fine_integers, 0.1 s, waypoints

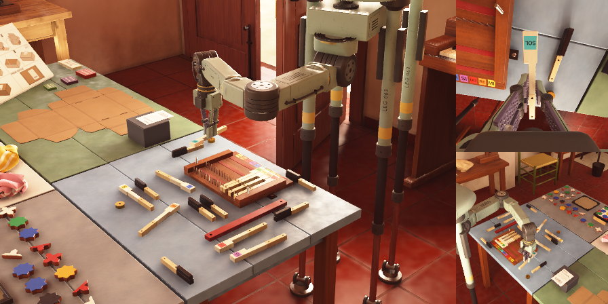R 391 -374 82, 0 0 -100, -16 -99 0, 12. Base. Camera 2043 743 999, -76 -48 -45, -52 85 -3
39146,-37424,8177,31294,-2476,40,1155,0,0,0

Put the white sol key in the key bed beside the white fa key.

40183,-35923,8628,31448,1190,15,0,-67,-12,-1
